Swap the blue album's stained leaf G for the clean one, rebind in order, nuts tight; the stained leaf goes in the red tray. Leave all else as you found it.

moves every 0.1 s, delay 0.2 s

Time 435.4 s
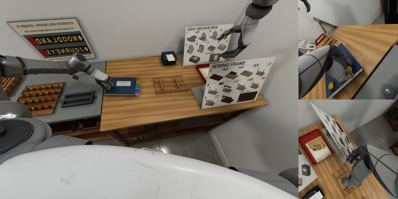C558 R592567371473576559546564438060t512513634i525588635m507589636r489589631e629501282 L422643366500600500402500518021t516468635i526431636m507431636r489456571e366549308 E509557

L501500499500528500500t502479493i499509497m499509496r500500497
L501499500500535501500t503470487i498515495m499514494r500500497
L501499499500537501500t503471488i498514495m499513494r500500497
L502499499500537501500t502472488i498514495m500514494r500500497
L502499499500537501500t502473489r500499497
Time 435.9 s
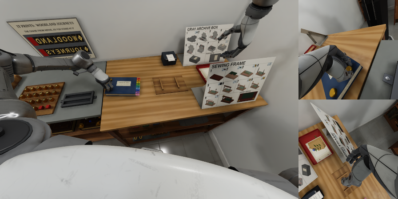C558 R592567371473576559546564438060t512513634i525588635m507589636r489589631e629501282 L422643366501600500414500550015t516463633i525434635m506431634r489456568e372552315 E509557

L503499499500538501500t501475490i499512496m500512495r500499497
L503499499500538501500t501479492i499510497m501510496r500499497
L504499499499537501500t500482494i499507498m501508497r500499497e527497520
L504499499499534500500t499485495i499504498m501507497e524495517
L503499498500523500500t499487496i499503499m500506498r500499498
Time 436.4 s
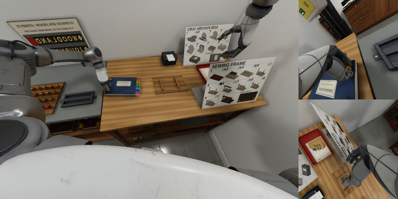C558 R592567371473576559546564438060t512513634i525588635m507589636r489589631e629501281 L422643367500600501465499594013t516463633i526436634m505431635r489455563e384553325 E509557

Lt498490497i499502499m500505498r500499499
Lt498488496i499504499m500508497
Lt499486495i499505498m501509496
Lt499483494i499507498m501510496
Lt499482494
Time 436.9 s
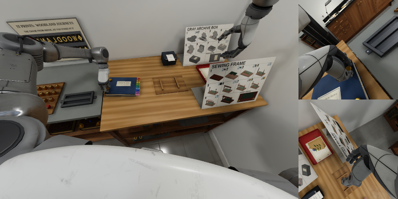C558 R592567371473576559546564438060t512513634i525588635m507589636r489589631e629501281 L422643367500600501497499600014t516463633i526435634m506431635r489454560e389551329 E509557

Lt499480493m500511496
Lt499481494
Lt498482494m500510496
Lt498484494i498505498m500508497
Lt498486495i499504498m500507497
L502499498499503500500t497489497i499503499m500506498
L503499498499515500500t497488496m500507497
L503499498500528500500t497484494i499506498m500510496
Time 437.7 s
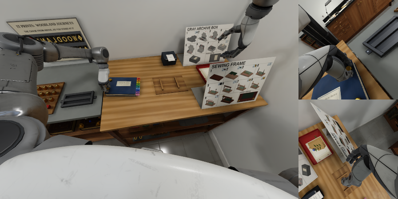C558 R592567371473576559546564438060t512513634i525588635m507589636r489589631e629501281 L422643367500600501497499600014t516463633i525435634m506431635r489454560e389551329 E509557

L503499498500534501500t497486495i499505498m500509496
L502499497500536501500t497485495i499507498
L501499498500536500500t497483494i498508498
L500499498500536501500t498480493i498510497m501509497
L500499498500536501500t498480493
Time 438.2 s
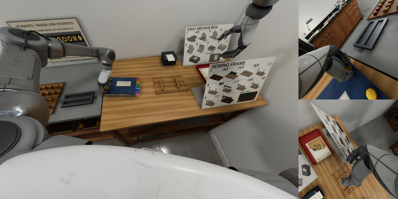C558 R592567371473576559546564438060t512513634i525588635m507589636r489589631e629501281 L423643367500600501542499591015t516464633i526434635m506432634r489454560e393548332 E509557

L500499498500536501500t497481494i499509497m500507498
L500499498500535500500t497485495i499507497m500506497
L500499498500532500500t496486496i499506498
L500499497499521501500t496487496i499504499m500505498
L500499496t496486495i499505498m500508497
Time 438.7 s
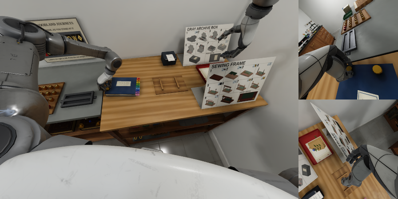C558 R592567371473576559546564438060t512513634i525588635m507589636r489589631e629501281 L423643367500600501589499546015t516464634i526435634m506432635r489454560e395542334 E509557

L500499497500501500500t496482494i499507498
Lt496483494
Lt496483494m500509496
Lt496484495
Lt495487496i499506498m500507497
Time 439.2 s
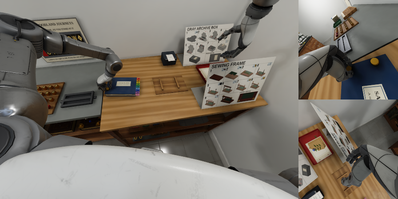C558 R592567371473576559546564438060t512513634i525588635m507589636r489589631e629501281 L423643367500600500596500529015t516464633i526434635m506431635r489454560e395540333 E509557

Lt495487495
Lt495487495i499505498
Lt495487495
Lt495483494i499507497m500508496
Lt497484495i499507498m500508497
L499499497500498501500t499495498i500502499m500503499
L499498498500497501500t500501500i500499500m500499500
L499498498500496500500e505501503
L500497498500493500500t500501500i500499500m500499500
L499495498500476500500i500498500m500499500
L498493498500457500500t500502500i500496500m500497500
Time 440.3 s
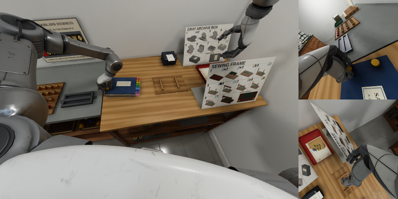C558 R592567371473576559546564438060t512513634i525588635m507589636r489589631e629501281 L423643367500600500595500532019t516467633i526433634m506430635r489454560e396540334 E509557

L498494499500448500500t499505500i500494501m500495500r500501503
L498496500500446499500t499506501i500494501r500502506
L498498500501447499500r500503507
L498499498501447500500r500502507e486514491
L499500498500446500500t500501500m501500500r500501505
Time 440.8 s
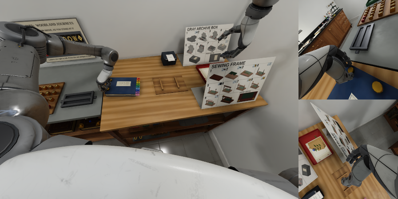C558 R592567371473576559546564438060t512513634i525588635m507589636r489589631e629501281 L422641366500600500548500588028t515471634i526427635m506426635r489455563e393546333 E509557

L499501498501446499500
L499503498501446499500r500500502
L499504498501450499500
L499502499500468499500
hold
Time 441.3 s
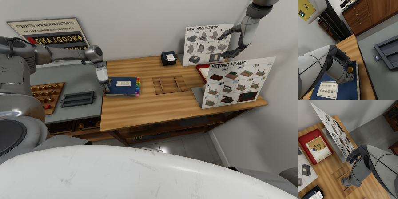C558 R592567371473576559546564438060t512513634i525588635m507589636r489589631e629501281 L422641366499600500452500588032t515474634i526426635m507425635r489457571e382551324 E509557

hold
Li499499500
L500499499501500500500
L500499498
hold
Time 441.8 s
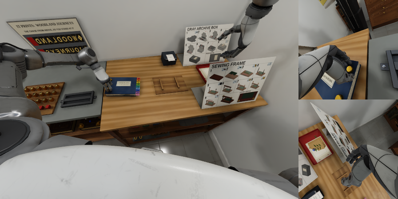C558 R592567371473576559546564438060t512513634i525588635m507589636r489589631e629501281 L422642366500600499430500571032t515473634i526425635m507425635r489457571e377552319 E509557

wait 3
L501499499
hold
hold
L501501498t500498500i500501500m500501500
L502503498t501495500i500505500m500504500
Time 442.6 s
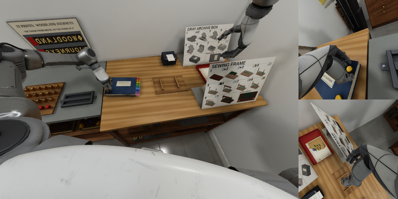C558 R592567371473576559546564438060t512513634i525588635m507589636r489589631e629501281 L422642366500600500430500571032t515473634i525425635m507425635r489457571e377552319 E509557

hold
L500500498t501496500i500505500m500504500
Lt501496500i500505500m500504500
Lt501492498i500504499m499503499
Lt501489497i500505498m499504498r500499498
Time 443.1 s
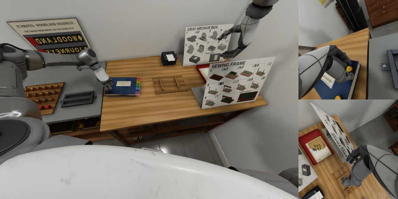C558 R592567371473576559546564438060t512513634i525588635m507589636r489589631e629501282 L423643366500600500430500571024t515469634i525429635m507429635r489457571e377553320 E509557

L500500499500503500500t501488497i499505498m500505498
L501500499500515499500t501489497i499505499m500506498r500500497
L501500499500528500500t500489497i499505499m500507498r500500497e522502520
L502500499500535500500t500488497i499506499
L502499499500537500500t500487496m500508497r500499498
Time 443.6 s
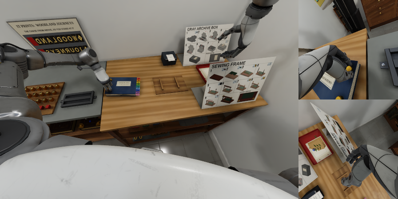C558 R592567371473576559546564438060t512513634i525588635m507589636r489589631e629501282 L422643366500600500437500577016t516465633i525433634m507431634r489456569e378553321 E509557

L503499499500537500500t500486496m500508497r500499498
L503499499499537501500t500485495i500505498m500509496
L502500499499537501500t500484495i499507498r500500498
L501500498500537501500t500482494i499508497m500509496r500499498
L502499498500537500500t500482494i499508497m500510496r500499498
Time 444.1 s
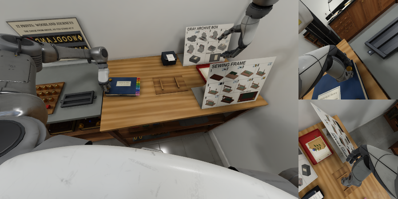C558 R592567371473576559546564438060t512513634i525588635m507589636r489589631e629501281 L423643366501600500497500600016t516465634i525434635m506432635r489455565e389551329 E509557

L501499498500535500500t500481493i499509497r500499498e515489510
L502499498499522500500t500480492m500511495r500499498
L502499497499509501500t500480493r500499498
Lt500481493
Lt500480493r500500499
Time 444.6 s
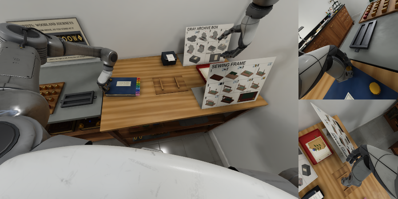C558 R592567371473576559546564438060t512513634i525588635m507589636r489589631e629501281 L423643367501600500553499585014t516464633i525435634m506432635r489454562e395546333 E509557

Lt500481493r500500499
Lt499482494
Lt499482494
Lt499483494m500510496
Lt499483494
Lt499483495i499507498
Lt499483494
L501499498500502500500t499483494
L501499498500509500500t498484495
L501499498500517500500t498485495
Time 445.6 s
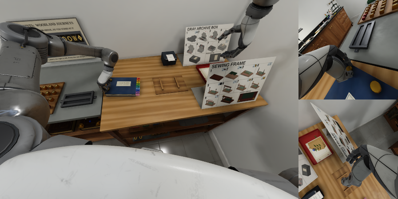C558 R592567371473576559546564438060t512513634i525588635m507589636r489589631e629501281 L423643366500600500555500584014t516464633i526435635m506432635r489453560e395546333 E509557

L501499498500521500500t498485495m501509496
L500499498500520500500t498486495i498507497m501508496
L499499499500513500500t498486496i498506498m501506497
Lt498486496i498507498
Lt498482494i498510497m500507497
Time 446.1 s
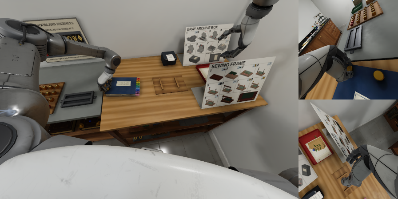C558 R592567371473576559546564438060t512513634i525588635m507589636r489589631e629501281 L423643366500600500577500564015t516465633i526433635m506434634r489453560e396543334 E509557

Lt498482494
Lt498482494
Lt498483494
Lt498483495
Lt498483495m501506498
Lt497484495
L499500499t497484495i499509497
Lt497486495m500506497
Lt497490497i499506498m500504498
Lt499497499i499502499m500501499
Lt500501500i500499500m500499500
Li500499500
Li500499500m500499500
Lt500501500i500499500
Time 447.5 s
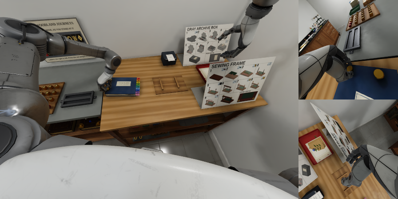C558 R592567371473576559546564438060t512513634i525588635m507589636r489589631e629501282 L423643366500600500578500562018t516466634i526432635m507432634r489453560e396543334 E509557

Lt500503500i500497500m500497500
Lt499508500i500493500m500493500r500501503
Lt498513500i500490500m500489500r500501506
Lt497518500i500486500m500488500r500501506
Lt497520500i500488501m500489501r500501506
Lt497521499i500489501m500489501r500502505
Lt497519498i500490500m500488500
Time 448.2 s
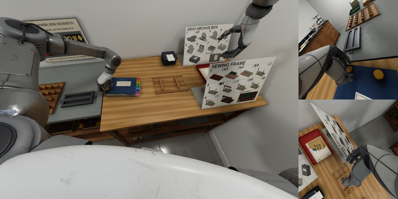C558 R592567371473576559546564438060t512513634i525588635m507589636r489589631e629501281 L423643366500600500578500562041t514477633i526421635m507421635r489455566e396543334 E509557

L500499499t499508500i500490500m500483501r500501502
Lt499503501i500489500m500481500r500500501
Lt500502502i500489500m500486500
Lt499505501i500489500m500492500
Lt499508500i500492500m500494500
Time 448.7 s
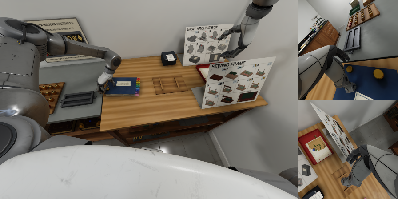C558 R592567371473576559546564438060t512513634i525588635m507589636r489589631e629501281 L423643366500600500578500562082t510500633i526403636m507400636r489457571e396543334 E509557

Lt499508499i500492499m500494500
Lm500496500
hold
hold
hold
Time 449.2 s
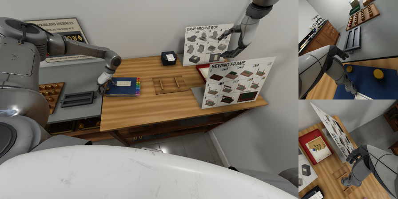C558 R592567371473576559546564438060t512513634i525588635m507589636r489589631e629501281 L423643366500600500578500562104t509510633i526388635m507388635r489456571e396543334 E509557

hold
L500498499
L500496499
L500493499
L498485497
L496476495
L493467488499500501500
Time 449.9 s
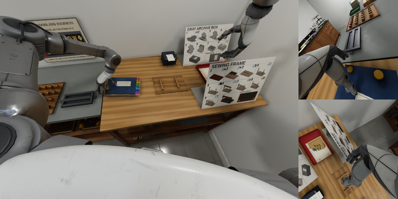C558 R592567371473576559546564438060t512513634i525588635m507589636r489589631e629501281 L423641366500600500578500562104t509510633i526388635m507387635r489456571e396542334 E509557

L489460480
L487456476
L487456474
L487456474
L487458476
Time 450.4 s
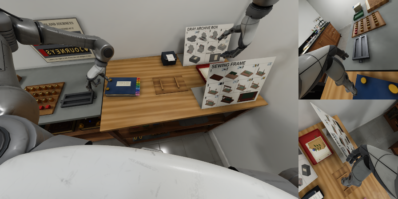C558 R592567371473576559546564438060t512513634i525588635m507589636r489589631e629501281 L418621358500600500578500562104t509510633i526388635m507387635r489456571e386530327 E509557

L492474485
hold
L500499499
hold
hold
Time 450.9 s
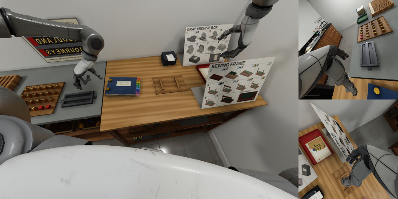C557 R592567371473576559546564438060t512513634i525588635m507589636r489589631e629501282 L414608351500600500578500562104t509510633i526388635m507387635r489456571e378521317 E509557

hold
hold
L499499498
hold
L500499499
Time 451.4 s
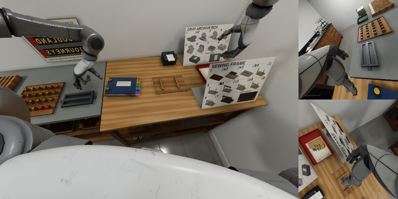C558 R592567371473576559546564438060t512513634i525588635m507589636r489589631e629501282 L414608350499600499578501562104t509510633i526388635m507387635r489456571e378521317 E509557

hold
hold
hold
hold
hold
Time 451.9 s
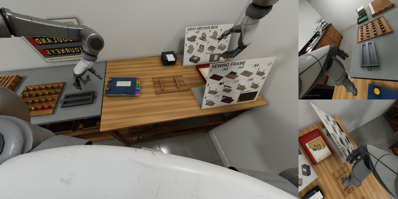C558 R592567371473576559546564438060t512513634i525588635m507589636r489589631e629501282 L414608350499600499578501562104t509510633i526388635m507387635r489456571e378521317 E509557

hold
hold
hold
hold
hold
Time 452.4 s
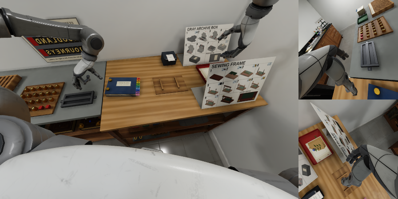C558 R592567371473576559546564438060t512513634i525588635m507589636r489589631e629501282 L414608350499600499578501562104t509510633i526388635m507387635r489456571e378521317 E509557

done
